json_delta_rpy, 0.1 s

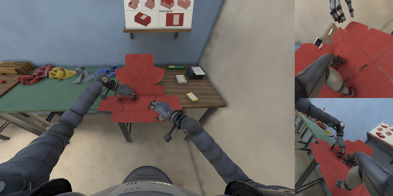R 437 -33 939, 39 35 -85, 64 56 52, 56, tips 15 11 124, 21 82 126, 4 83 125, -12 84 121, -27 86 109. L 589 151 885, 19 -1 -98, -3 100 -2, 94, tips 15 8 124, 21 -101 125, 4 -101 125, -13 -101 122, -28 -101 104. Base. Head 1 49. Camera 123 0 1425, 66 1 -75, 1 -100 0

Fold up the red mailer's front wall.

{"right": {"position": {"x": -9.7, "y": 15.4, "z": -4.4}, "rotation": {"roll": 1.0, "pitch": -1.2, "yaw": -0.6}}, "left": {"grip": 0.82}}
